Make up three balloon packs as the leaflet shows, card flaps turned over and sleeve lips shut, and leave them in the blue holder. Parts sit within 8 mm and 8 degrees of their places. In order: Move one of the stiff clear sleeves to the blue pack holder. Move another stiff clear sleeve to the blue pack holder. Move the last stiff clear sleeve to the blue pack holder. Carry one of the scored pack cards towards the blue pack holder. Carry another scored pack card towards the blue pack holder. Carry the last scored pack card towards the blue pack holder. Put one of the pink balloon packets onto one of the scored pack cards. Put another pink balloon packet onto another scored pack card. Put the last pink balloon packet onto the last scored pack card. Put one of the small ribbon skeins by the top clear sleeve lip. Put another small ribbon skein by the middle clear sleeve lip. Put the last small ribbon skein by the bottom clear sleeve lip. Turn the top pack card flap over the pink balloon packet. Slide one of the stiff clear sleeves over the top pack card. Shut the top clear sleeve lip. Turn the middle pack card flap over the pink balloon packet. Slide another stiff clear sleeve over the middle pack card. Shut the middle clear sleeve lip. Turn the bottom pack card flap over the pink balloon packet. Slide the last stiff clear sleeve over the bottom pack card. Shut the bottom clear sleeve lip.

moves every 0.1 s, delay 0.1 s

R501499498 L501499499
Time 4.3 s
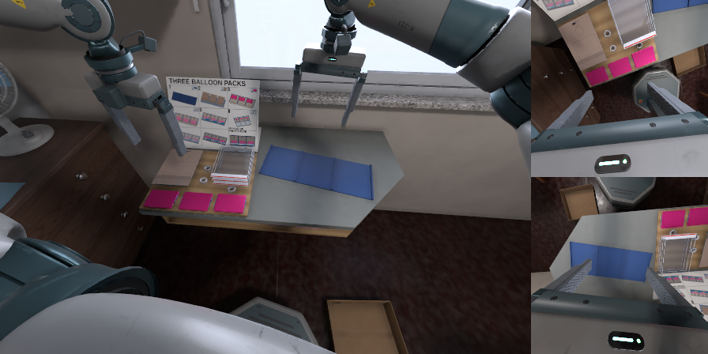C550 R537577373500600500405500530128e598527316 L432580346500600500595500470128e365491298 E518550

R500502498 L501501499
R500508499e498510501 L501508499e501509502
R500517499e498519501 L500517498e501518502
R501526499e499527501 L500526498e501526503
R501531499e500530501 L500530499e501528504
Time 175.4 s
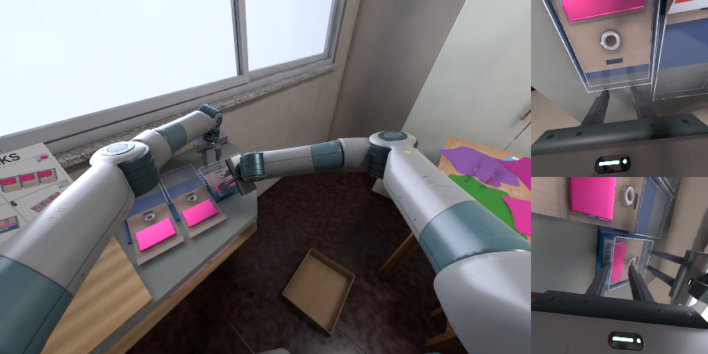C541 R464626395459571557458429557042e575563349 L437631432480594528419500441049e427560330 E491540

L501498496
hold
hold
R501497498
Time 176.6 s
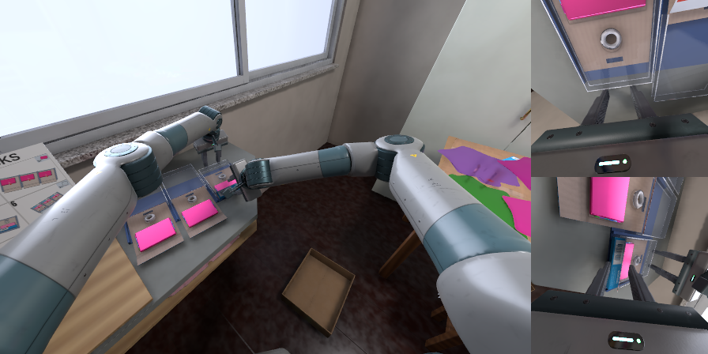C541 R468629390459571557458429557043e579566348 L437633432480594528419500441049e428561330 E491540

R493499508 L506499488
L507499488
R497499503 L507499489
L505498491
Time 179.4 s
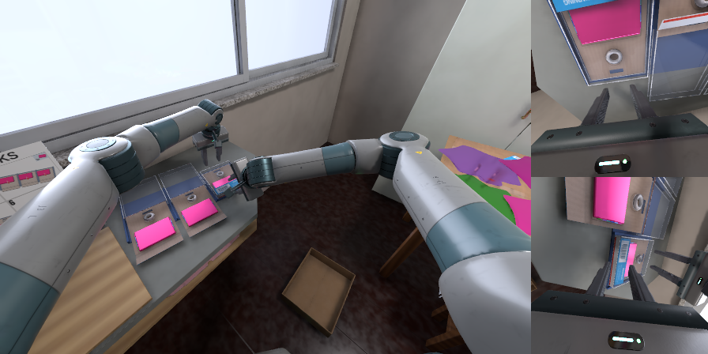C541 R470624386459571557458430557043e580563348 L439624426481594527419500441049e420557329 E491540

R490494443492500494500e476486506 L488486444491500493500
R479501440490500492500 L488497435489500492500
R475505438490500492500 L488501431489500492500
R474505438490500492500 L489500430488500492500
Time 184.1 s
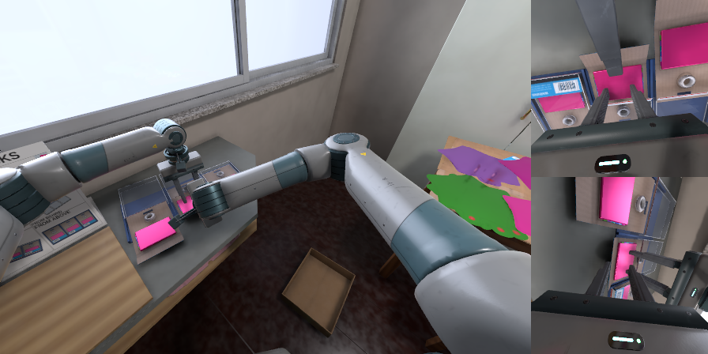C541 R440625365458571557458429557043e549565350 L431632378500600501420500440049e378563311 E491540

R485489520 L502503496499500499500
R487495519
R489501516
R492506512
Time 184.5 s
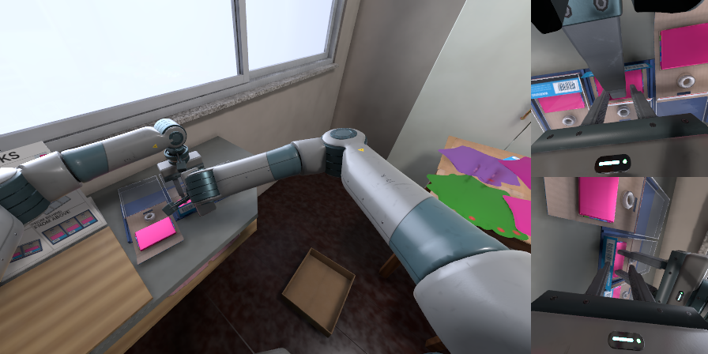C541 R435622371458571556457430557043e546562350 L431632378500600501420500440049e378563311 E491540

R494509508
R497510504
R499509502
R500507500
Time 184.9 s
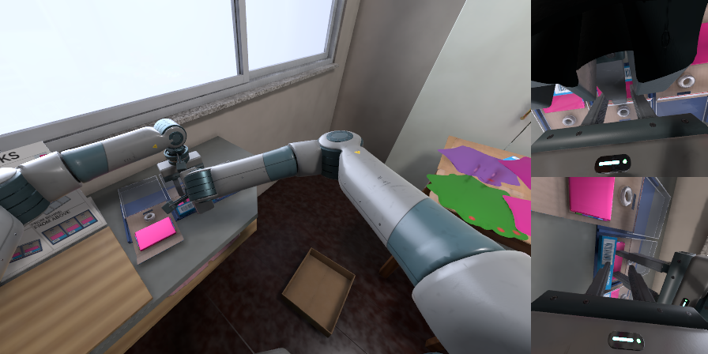C541 R433625374458571557458429557042e545564350 L431632378499600501420500441049e378563311 E491540

R501505499
hold
hold
R501500499 L502484497
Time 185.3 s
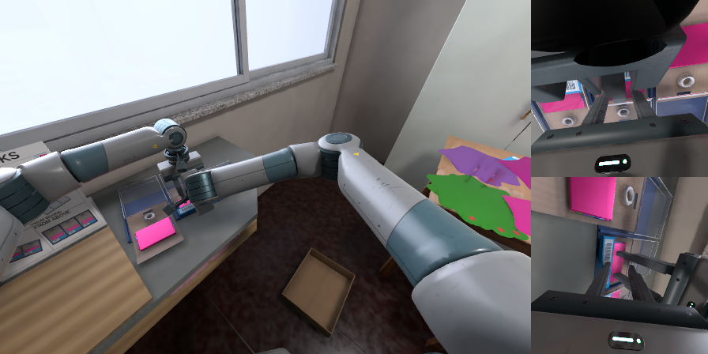C541 R433626374458571557458429556042e544565350 L431632378500600501419500441049e378563311 E491540

R501498499500501500500 L500468500500500500500
L490461516506500504500
L478469531512500508500
L467485545517500512500
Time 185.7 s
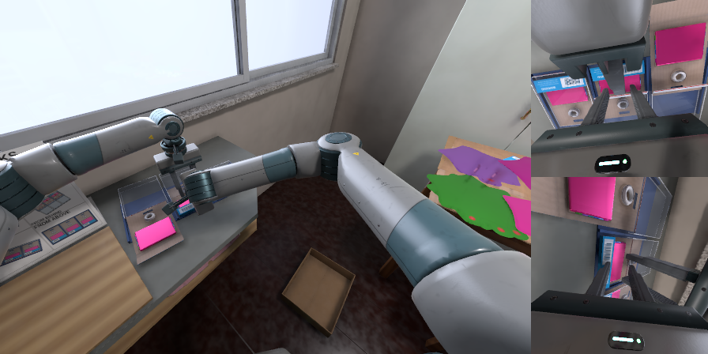C541 R433625374458571557458429557043e544565350 L429623380498600504419500441049e378559311 E491540

L462495551519500514500
L460500554520500515500
L460501555521500515500
L460501555522500515500
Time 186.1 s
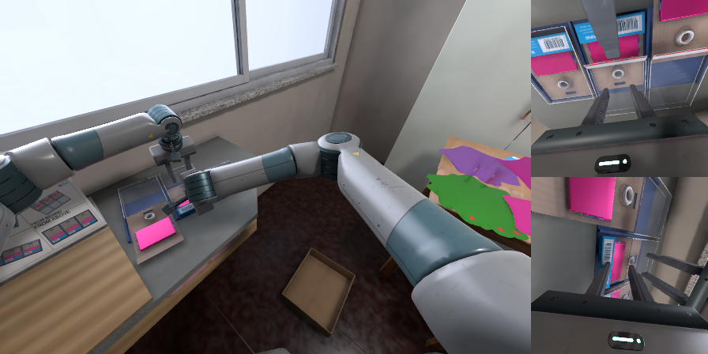C541 R433625374458571557458429557043e544565349 L415622399481594527419500441049e378556312 E491540

L460501555522500516500e507504505
Re499499500 L461502554521500516500
L463504551520501515500
L473514538515501511500
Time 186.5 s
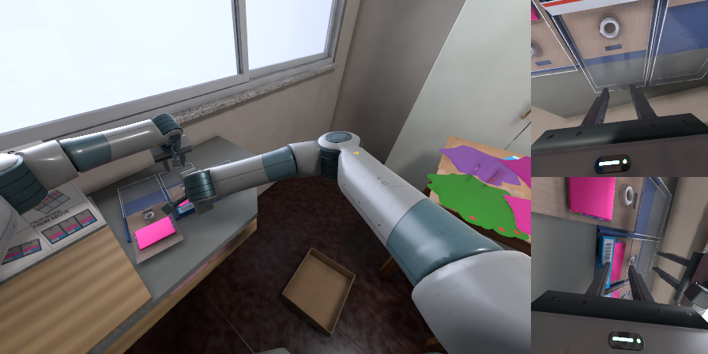C541 R433625374458571557458429557043e544564349 L402622417465581547419500441049e381557313 E491540

L484524522
L495523507503500502500
L501514498499500499500
L506505493496500496500
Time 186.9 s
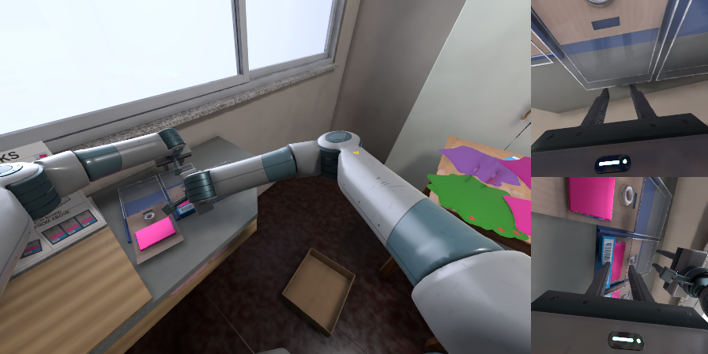C541 R433625374458571557458429557042e544564349 L398629423462576552419500441049e382562314 E491540

L508501490493500495500
L509501489492500494500
L510502488491500493500
L510502487491500493500
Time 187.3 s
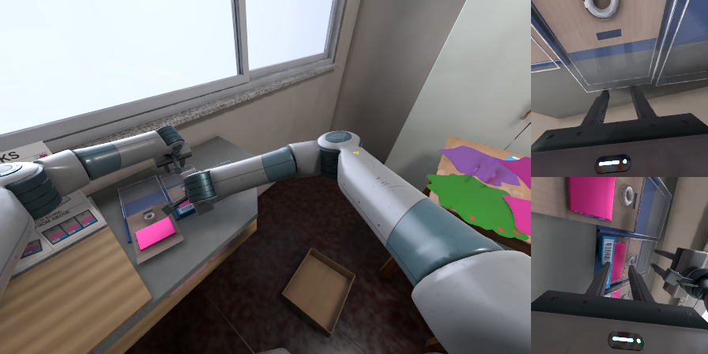C541 R433625374458571557458429557042e544564350 L400630420466582547419500441049e383562314 E491540

L510501487491500493500
L510501487491500493500
L511501487490500493500
L511500486491500494500
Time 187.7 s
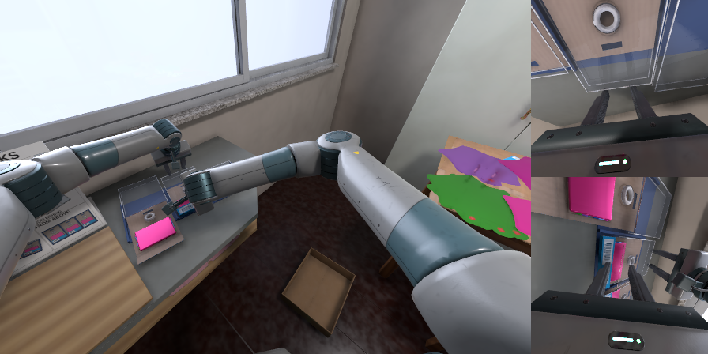C541 R433625374458571557458429557042e544564350 L403631416474589536419501441049e383561315 E491540

L512499486492501494500
L511496485494500495500
L510494487495500496500
L507494490
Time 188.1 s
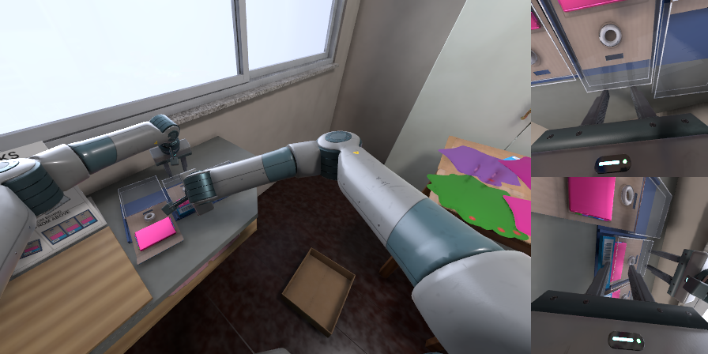C541 R433625374458571557458429557043e544564349 L406630411480593529419501441049e383560315 E491540

hold
hold
hold
hold
hold
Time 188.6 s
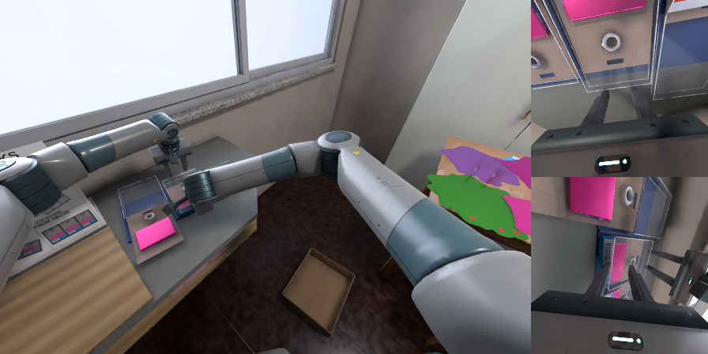C541 R433625374458571557458429557043e544564349 L407630410480594528419501441049e383560315 E491540

hold
R502496499
R504494496 L501499499
R509495488 L500500500
R514500482 L500502501
R512508483 L499504502
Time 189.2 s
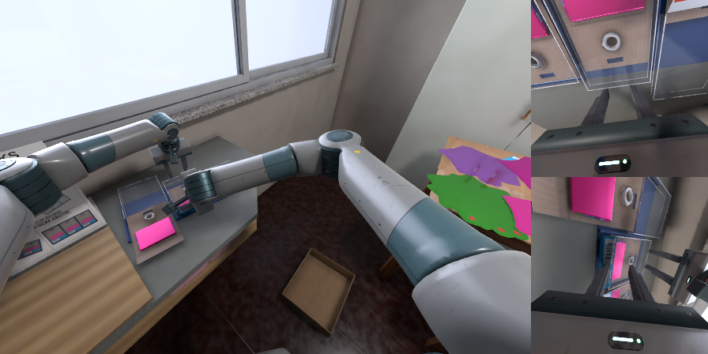C541 R435624372458571557458429557043e546563350 L407630410480594528419501441049e383560315 E491540

R507513491 L500505501
R500511499 L502503497
R496506504 L505501492
R495501506 L508499489
